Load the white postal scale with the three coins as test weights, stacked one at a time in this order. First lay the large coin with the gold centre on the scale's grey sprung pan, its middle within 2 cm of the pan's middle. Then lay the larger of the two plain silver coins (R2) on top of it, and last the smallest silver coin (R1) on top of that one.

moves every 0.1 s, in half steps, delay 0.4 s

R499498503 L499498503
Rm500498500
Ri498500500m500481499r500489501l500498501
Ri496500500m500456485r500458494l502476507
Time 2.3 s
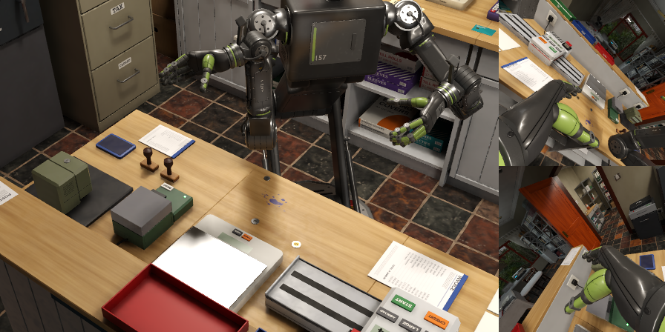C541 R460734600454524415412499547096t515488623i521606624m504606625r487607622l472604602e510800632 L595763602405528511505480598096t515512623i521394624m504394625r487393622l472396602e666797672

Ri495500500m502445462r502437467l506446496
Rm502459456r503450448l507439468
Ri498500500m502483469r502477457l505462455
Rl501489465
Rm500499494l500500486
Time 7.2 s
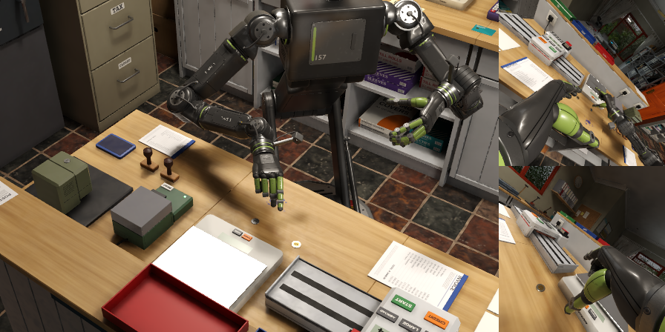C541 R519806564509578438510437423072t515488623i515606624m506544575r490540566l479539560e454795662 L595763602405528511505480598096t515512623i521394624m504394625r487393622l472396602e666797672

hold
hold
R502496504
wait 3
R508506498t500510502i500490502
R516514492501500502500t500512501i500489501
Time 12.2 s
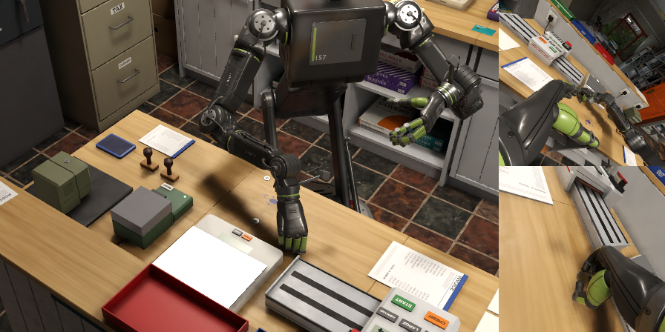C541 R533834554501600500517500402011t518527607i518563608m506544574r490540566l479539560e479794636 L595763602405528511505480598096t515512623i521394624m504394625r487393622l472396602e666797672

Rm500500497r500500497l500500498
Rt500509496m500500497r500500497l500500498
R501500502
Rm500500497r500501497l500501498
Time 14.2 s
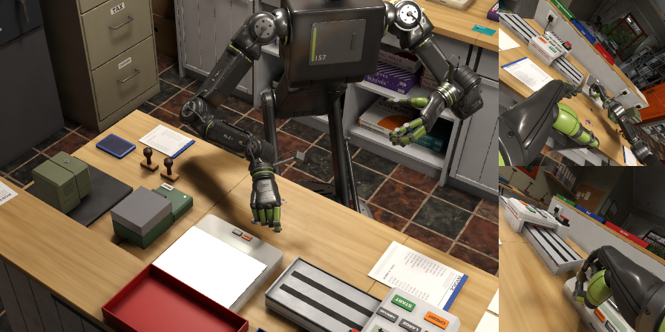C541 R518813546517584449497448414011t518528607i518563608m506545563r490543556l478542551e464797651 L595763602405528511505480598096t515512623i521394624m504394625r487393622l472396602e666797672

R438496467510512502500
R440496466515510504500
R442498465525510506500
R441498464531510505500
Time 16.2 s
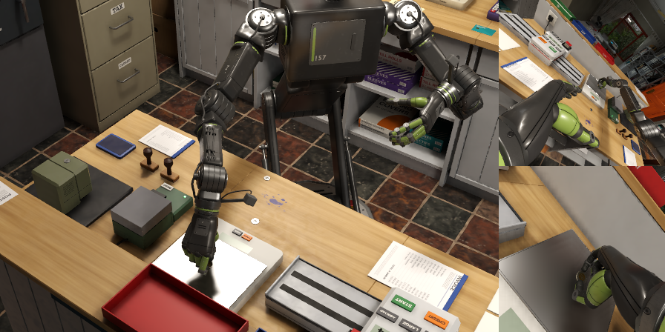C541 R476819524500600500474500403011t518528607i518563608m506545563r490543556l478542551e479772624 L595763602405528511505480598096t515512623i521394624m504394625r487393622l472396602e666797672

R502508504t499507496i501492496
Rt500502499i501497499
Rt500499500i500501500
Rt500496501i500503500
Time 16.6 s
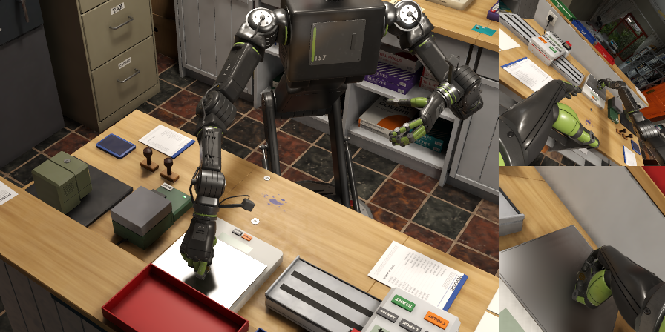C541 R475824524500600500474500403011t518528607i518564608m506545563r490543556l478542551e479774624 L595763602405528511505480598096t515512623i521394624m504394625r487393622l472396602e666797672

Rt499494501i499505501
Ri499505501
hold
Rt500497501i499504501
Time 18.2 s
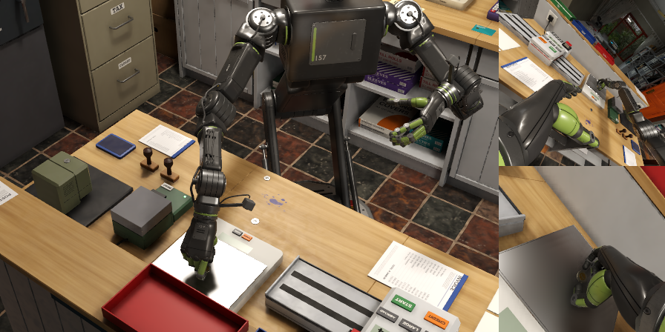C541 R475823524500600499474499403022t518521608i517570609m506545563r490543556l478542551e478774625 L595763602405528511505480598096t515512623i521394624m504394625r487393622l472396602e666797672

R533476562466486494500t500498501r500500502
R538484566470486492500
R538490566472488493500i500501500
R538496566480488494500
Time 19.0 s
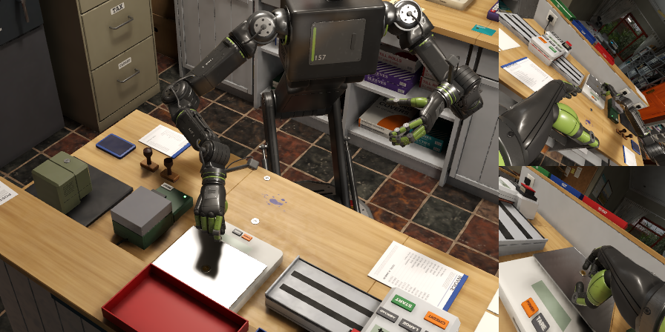C541 R484812541509589455488456411016t517525607i517569608m506543574r490540566l478539560e451784654 L595763602405528511505480598096t515512623i521394624m504394625r487393622l472396602e666797672

R534510559512488503500
R535518556519488507500
R534526553525488510500
R530536545527488511500
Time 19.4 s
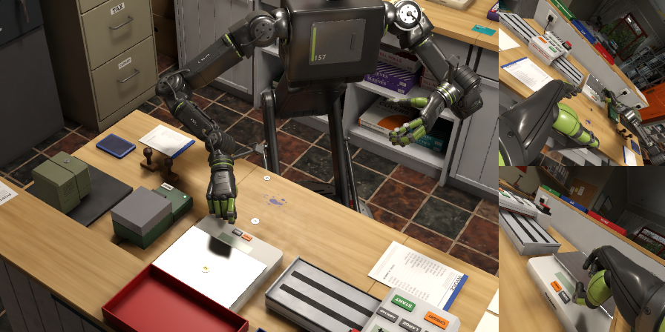C541 R492812555515585450496450413017t517525607i517569608m506543574r490540566l478539560e445785665 L594763602405528511505480598096t515512623i521394624m504394625r487393622l472396602e666797672

R527542538530488512500
R523544531531488514500
R517540523532488516500
R513534514532488516500
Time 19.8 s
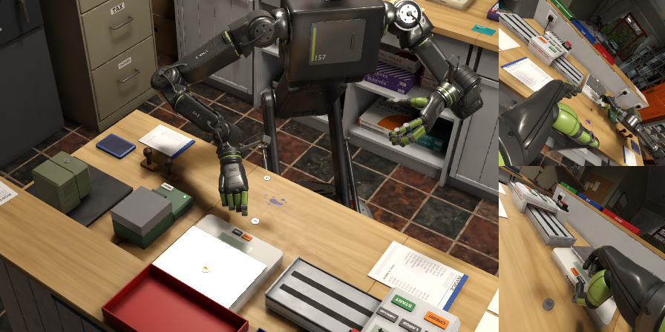C541 R500817567515592463506462408017t517525607i517569608m506543574r490540566l478539560e442780667 L594763602405528511505480598096t515512623i521394624m504394625r487393622l472396602e666797672

R511524508527488516500
R507510506516492510500
hold
R501498502
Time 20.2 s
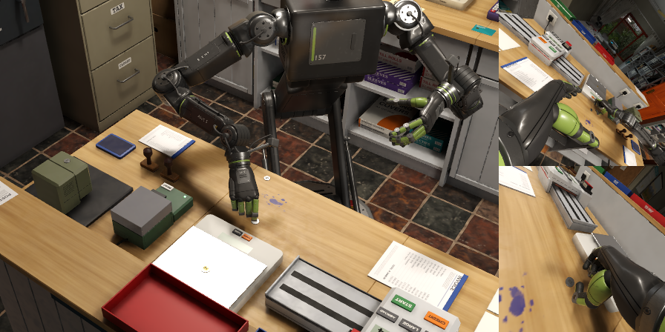C541 R504827575507599486517485403017t517525607i517569608m506543574r490540566l478539560e444781662 L594763602405528511505480598096t515512623i521394624m504394625r487393622l472396602e666797672

R501498502500500500500
R501498502
Rt500499500i500501500
hold
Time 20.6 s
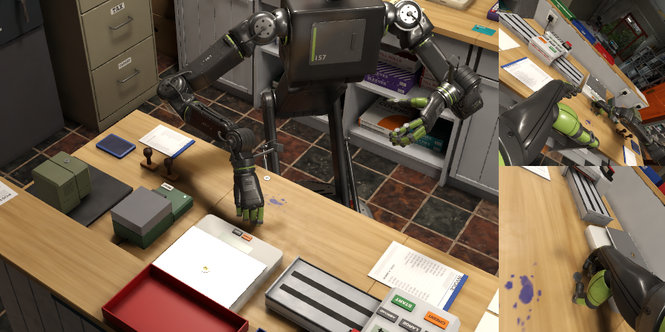C541 R505830576500600500523500403017t517525607i517569608m506543574r490540566l478539560e448782657 L595763602405528511505480598096t515512623i521394624m504394625r487393622l472396602e666797672

hold
hold
hold
R499498503
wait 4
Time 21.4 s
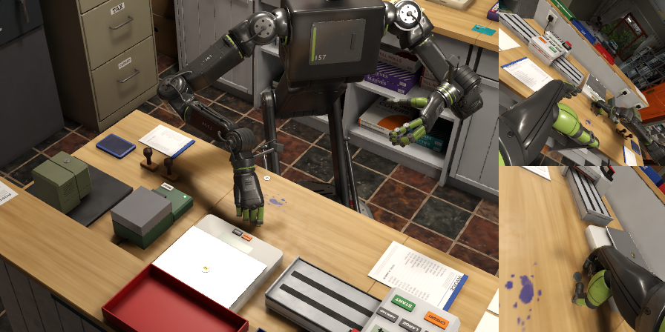C541 R505830576500600500523500403018t517524607i517570608m506543574r490540566l478539560e448782657 L595763602405528511505480598096t515512623i521394624m504394625r487393622l472396602e666797672

R504496503
hold
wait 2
R501498502502500499500
hold
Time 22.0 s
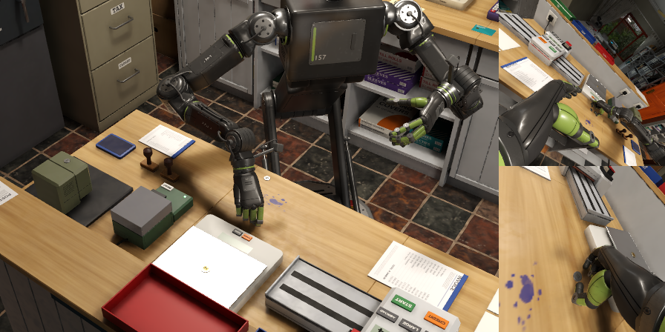C541 R505830576500600500523500403018t517524607i517570608m506543574r490540566l478539560e448782657 L595763602405528511505480598096t515512623i521394624m504394625r487393622l472396602e666797672

hold
R503508496t500501500i500499500
R506520493
R505520496
R503512501
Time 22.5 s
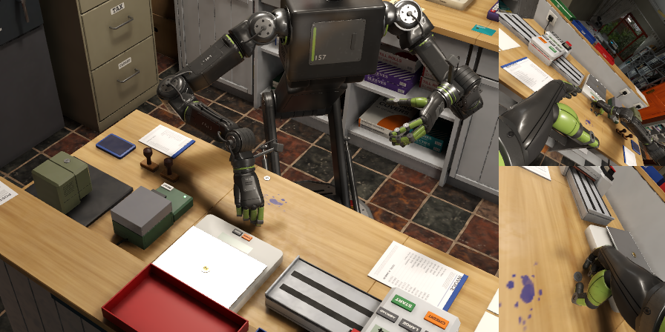C541 R505830576500600501523500403018t517524607i517570608m506543574r490540566l478539560e448782657 L595763602405528511505480598096t515512623i521394624m504394625r487393622l472396602e666797672

hold
hold
Rt501504500i501495501
hold
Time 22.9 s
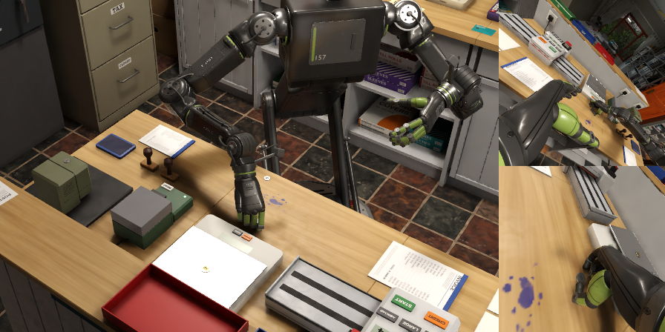C541 R506834575500600501523501403017t517525607i517569608m506543574r490540566l478539560e449784656 L595763602405528511505480598096t515512623i521394624m504394625r487393622l472396602e666797672

Ri500495500
Rt500502500i500495500
Rt500502500i500495500
Rt500502500i501495500
Rt500500499i500498499
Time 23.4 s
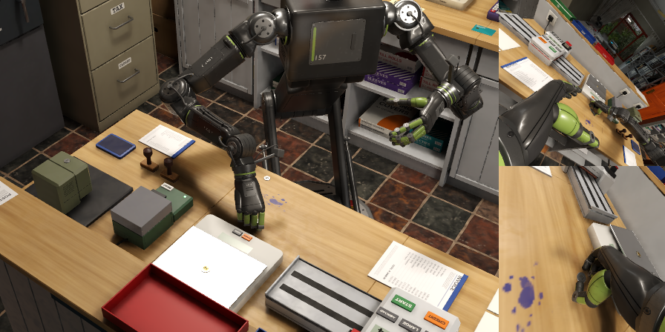C541 R506834575500600500523500403012t517528607i518566608m506543574r490540566l478539560e449784656 L595763602405528511505480598096t515512623i521394624m504394625r487393622l472396602e666797672

Rt500504497i501495497m500500497r500500498l501500498
Rt500508496i501492496r500500497
Rt501509496i502492496m500500497l501500497
Rm500500497r500500497
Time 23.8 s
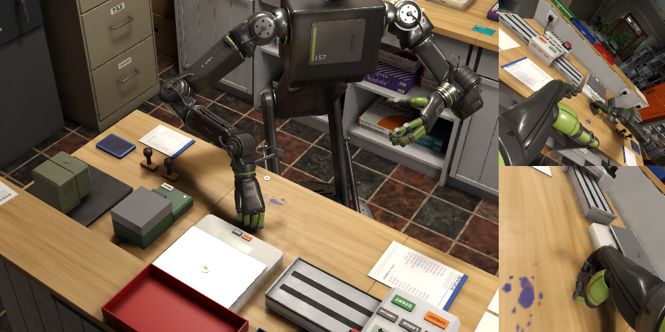C541 R506834575500600500523500403009t518529607i518562608m506543574r490540566l478539560e449784656 L595763602405528511505480598096t515512623i521394624m504394625r487393622l472396602e666797672

Rt500508496m500500497r500500497l501500497
Rm500500497
Ri501491495m500500497r500500497l500500498
Rm500500497l500500498
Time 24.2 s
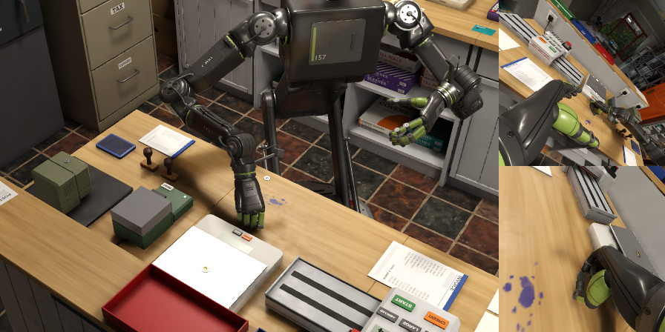C541 R506834575500600500523500403009t518529607i518562608m506543571r490540563l479539557e449784656 L595763602405528511505480598096t515512623i521394624m504394625r487393622l472396602e666797672

hold
R500494500m500500497r500501498l500501498
R499488498497500499500
R496478497486506493500
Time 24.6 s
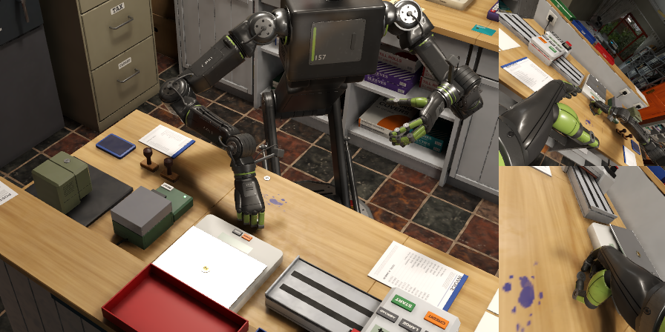C541 R506834575500600500523500403009t518529607i519562608m506544568r490540560l479539554e449784656 L595763602405528511505480598096t515512623i521394624m504394625r487393622l472396602e666797672

R494468501476510487500m500501499r500501498l500501499
R493456499471512485500
R490448493468512484500e476480529
R486440484468512484500r500502499l500501499
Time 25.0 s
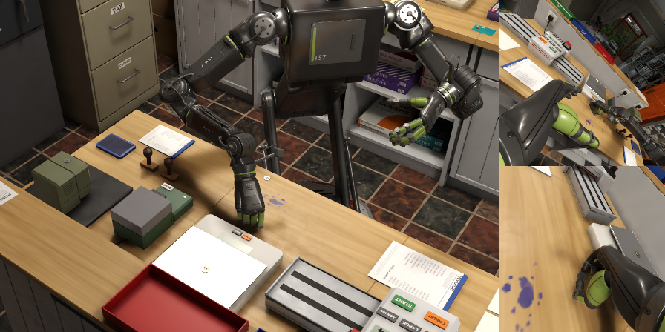C541 R506833575501600500523500403009t518529607i518563608m506544564r490541558l479540552e449784656 L595763602405528511505480598096t515512623i521394624m504394625r487393622l472396602e666797672

R483438477469512486500
R477446465470512488500
R471456456473512490500
R467470449481514491500
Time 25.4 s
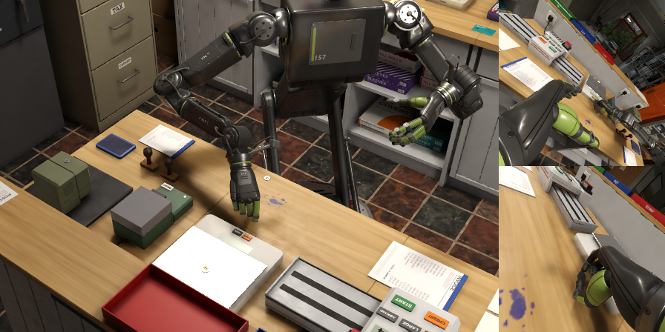C541 R504825573510597479514478403009t518529607i518562608m506544563r490542556l478541551e444781663 L594763602405528511505480598096t515512623i521394624m504394625r487393622l472396602e666797672

R465480444487514495500
R463488440493512499500
R464492437496512502500
R464496437504512503500
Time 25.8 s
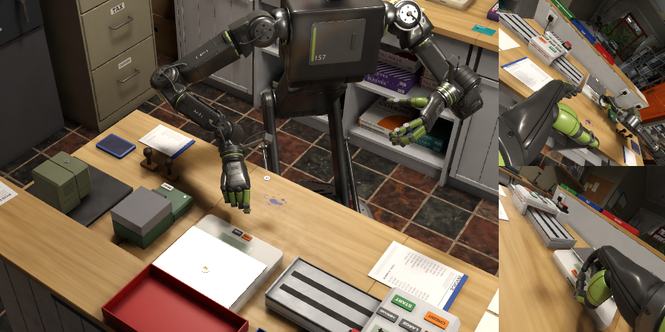C541 R499813565516589458503457410009t518529607i518562608m506544563r490543555l478542550e442780666 L595763602405528511505480598096t515512623i521394624m504394625r487393622l472396602e666797672

R466498437510512502500
R465496435518512505500
R465498435525514506500
R464498433529514506500
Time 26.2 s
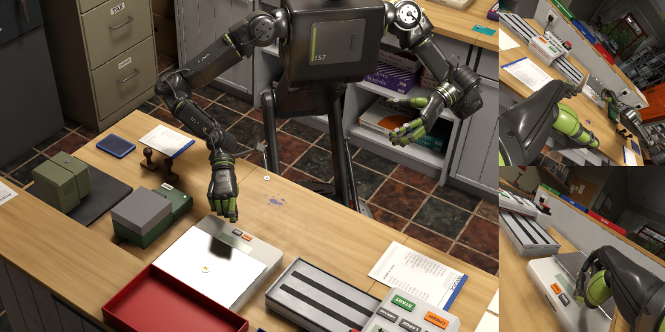C541 R491810551513586451493451413009t518529607i518562608m506544563r490543555l478542550e446784662 L594763602405529511505480598096t515512623i521394624m504394625r487393622l472396602e666797672

R466504437531512505500
R470510446531512505500
R477516456534512506500
R486518469533512504500
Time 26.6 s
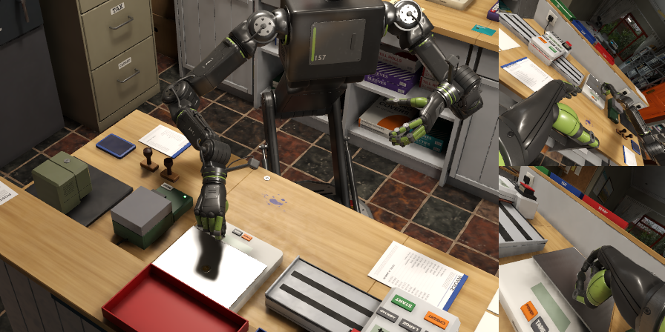C541 R483811537507592462486463408009t518529607i518562608m506544563r490543555l478542550e453783649 L594763602405529511505480598096t515512623i521394624m504394625r487393622l472396602e666797672

R492518482530512503500
R497510493520508504500
hold
hold
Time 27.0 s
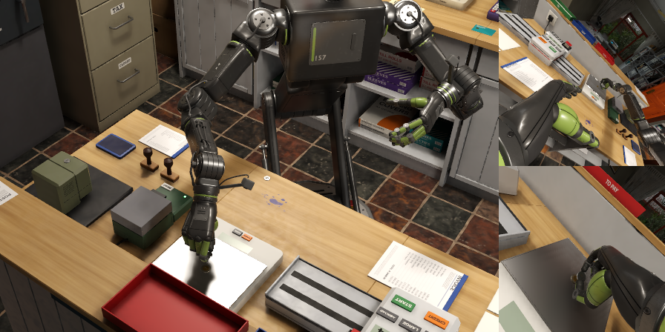C541 R476814525502599485478486403009t518529607i518562608m506544563r490543555l478542550e468776632 L594763602405529511505480598096t515512623i521394624m504394625r487393622l472396602e666797672

hold
hold
R501498502500500500500
R502504504
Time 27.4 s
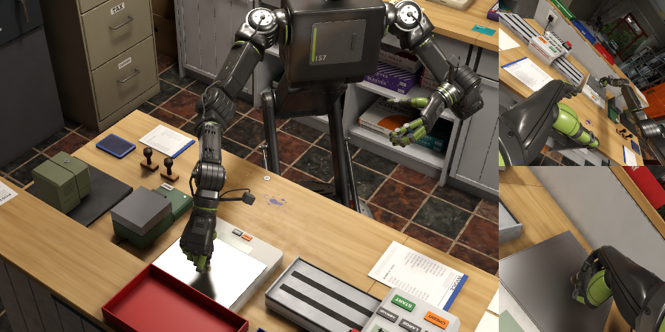C541 R475817523500600500473500404009t518529607i518562608m506544563r490543555l478542550e479770623 L595763602405528511505480598096t515512623i521394624m504394625r487393622l472396602e666797672

R502512504
R500518504
R502520504
R502516504
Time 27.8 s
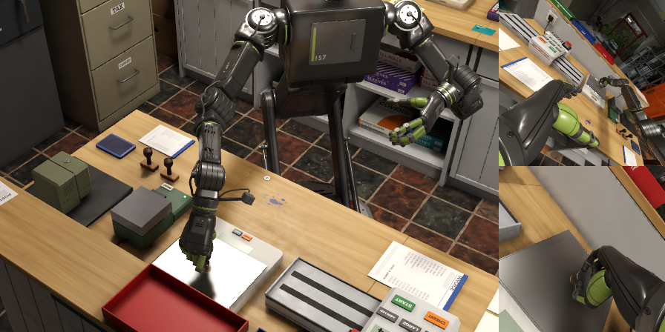C541 R474817523500600500473500404009t518529607i518562608m506544563r490543555l478542550e479770623 L595763602405528511505480598096t515512623i521394624m504394625r487393622l472396602e666797672

R502508504
Rt500504498i501495498
Rt500500499i500499500
Rt500498500i500502500
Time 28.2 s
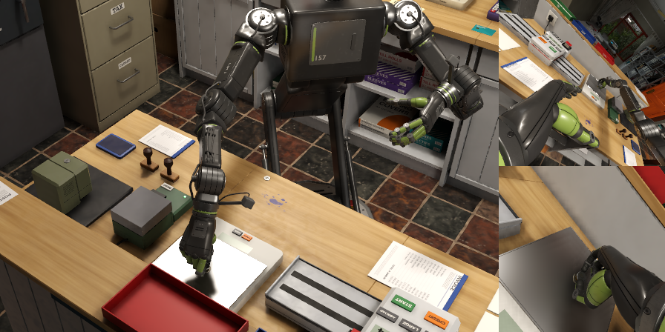C541 R474821523500600500473500404009t518529607i518562608m506544563r490543555l478542550e479772623 L595763602405528511505480598096t515512623i521394624m504394625r487393622l472396602e666797672

Rt500495502i500504500
Rt499496501i499505500m500500501
Rt499499500m500499505r500499502l500499501
Rt499500499m500499507r500498506l501498505
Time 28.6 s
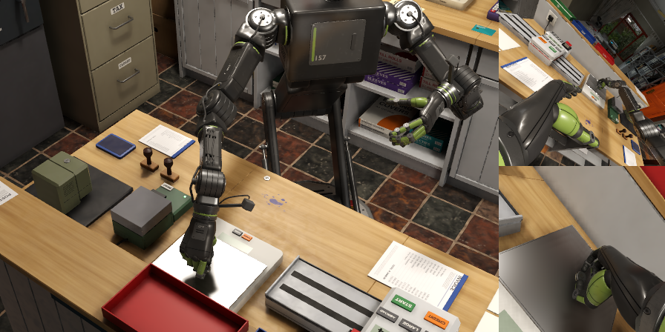C541 R474823523500600500473500404009t518529607i518563608m506544563r490543555l478542550e480772623 L595763602405528511505480598096t515512623i521394624m504394625r487393622l472396602e666797672

Rt500501499m500499507r500498504l500498504
Rm500500506r500499507l501499506
Rr500499505
Rr500499505l501500504
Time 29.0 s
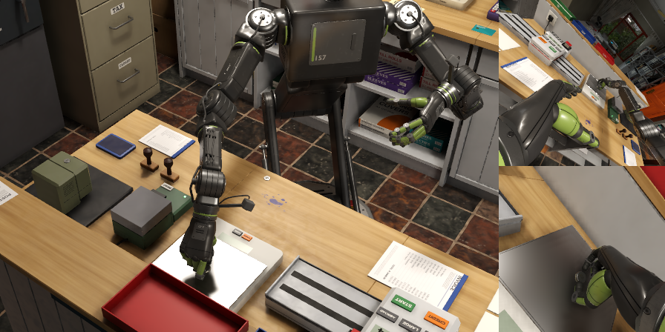C541 R474823523500600500473500404015t517525608i517567608m506544565r490543556l478542551e480772623 L595763602405528511505480598096t515512623i521394624m504394625r487393622l472396602e666797672

Rm500500501l500500502
hold
R502492504
R503484505
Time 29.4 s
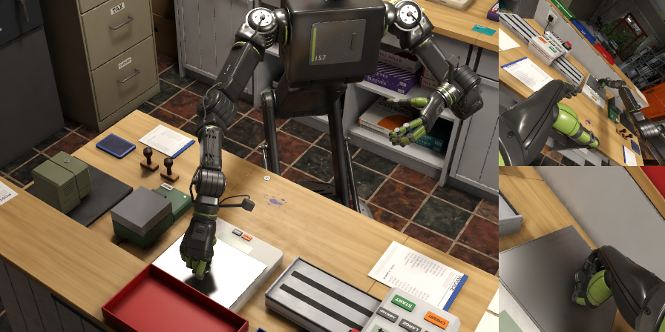C541 R474823523500600500473500404014t517526607i517568608m506543573r490541564l479539557e480772623 L595763602405528511505480598096t515512623i521394624m504394625r487393622l472396602e666797672

R503474512493496499500
R505466520479488499500
R507462534470484497500
R515460550467482496500e410526577
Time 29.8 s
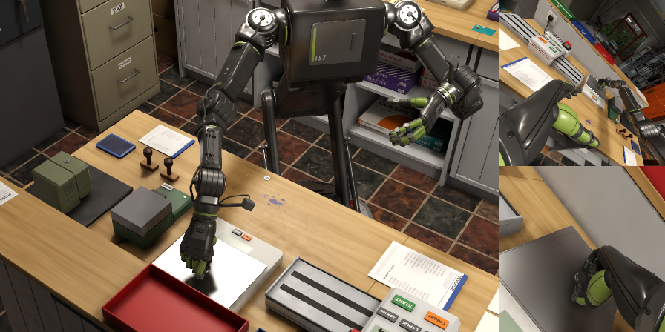C541 R475822523500600500473500404014t517526607i517568608m506543574r490540566l478539559e479772623 L595763602405528511505480598096t515512623i521394624m504394625r487393622l472396602e666797672

R522466567468482493500e412516585
R530478579470482492500e419510591
R533488584470482492500
R532496587469482490500
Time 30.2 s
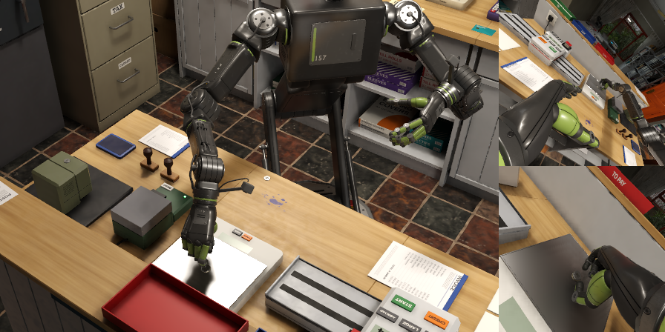C541 R476815528501599484481484403014t517526607i517568608m506543574r490540566l478539559e468777632 L595763602405528511505480598096t515512623i521394624m504394625r487393622l472396602e666797672

R532500587469480490500
R532502587473480489500
R532500587478480491500
R531500585483482492500
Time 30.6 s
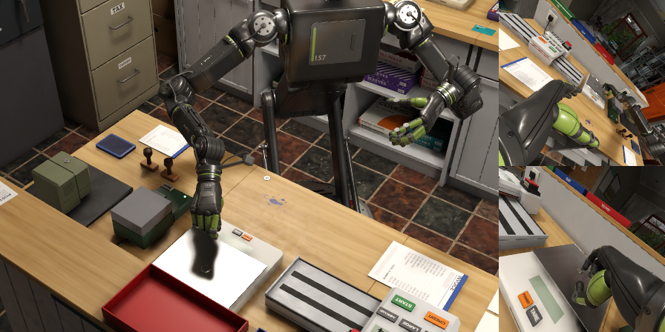C541 R482810543509592462493462408014t517526607i517568608m506543574r490540566l478539559e450780651 L595763602405528511505480598096t515512623i521394624m504394625r487393622l472396602e666797672

R530500583489482494500
R529500581494482496500
R529498581497482499500
R531498580500482500500
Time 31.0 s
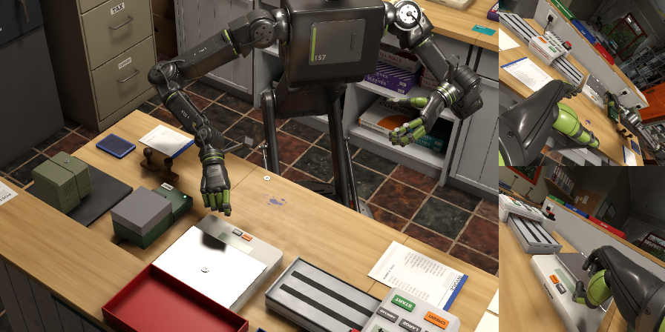C541 R489810561521582447503446416014t517526607i517568608m506543574r490540566l478539559e440779670 L594763602405528511505480598096t515512623i521394624m504394625r487393622l472396602e666797672

R531498580505482502500
R530498579510482507500
R530498579514482511500
R532500578519482513500
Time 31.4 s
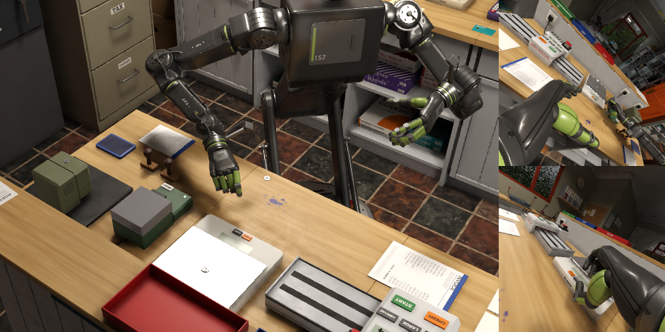C541 R496810578530579447513442420014t517526607i517568608m506543574r490540566l478539559e437777684 L594763602405528511505480598096t515512623i521394624m504394625r487393622l472396602e666797672

R535506574523482516500
R537516573525480519500e493460494
R535528570524480522500e498482490
R530540563522480523500e502490475
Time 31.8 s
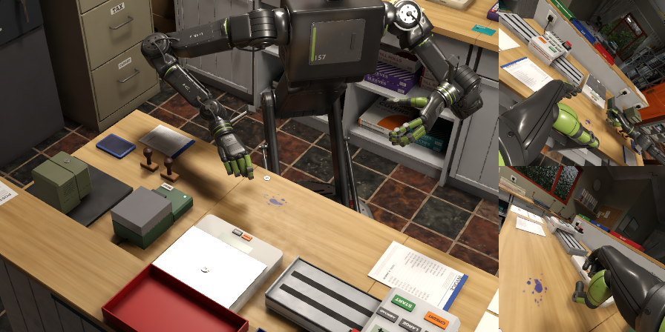C541 R503810596532585458527449418014t517526607i517568608m506543574r490540566l478539559e433768692 L594763602405528511505480598096t515512623i521394624m504394625r487393622l472396602e666797672

R525550553523482525500e502486453
R523552540523482525500e504470428
R519544526521482526500e511444400
R512538516521482526500e526416377 Le501498502
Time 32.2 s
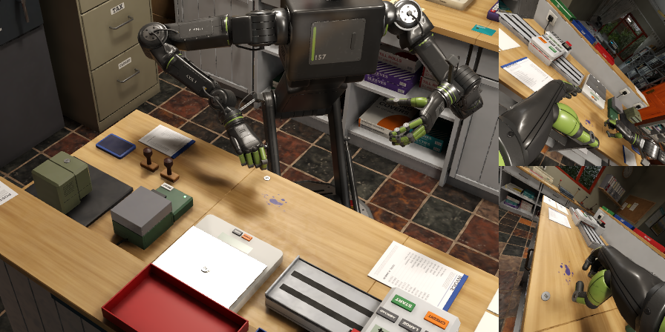C541 R510815612524594477545469416014t517526607i517568608m506543574r490540566l478539559e431758691 L595763602405528511505480598096t515512623i521394624m504394625r487393622l472396602e666797672

R507526510516486521500e533426396
R502508504
hold
hold
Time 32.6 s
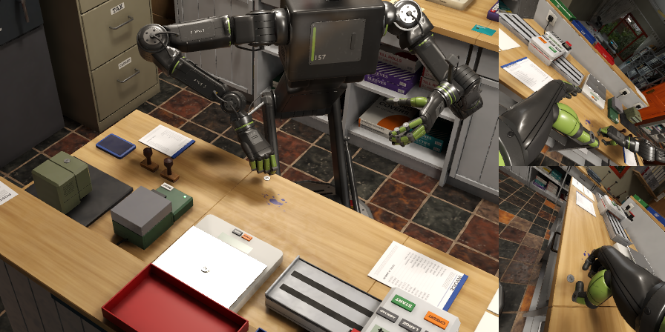C541 R514826620507600495560492420014t517526607i517568608m506543574r490540566l478539559e432752676 L594763602405529511505480598096t515512623i521394624m504394625r487393622l472396602e666797672

hold
R505506497
R512514497
R512518497e516492464
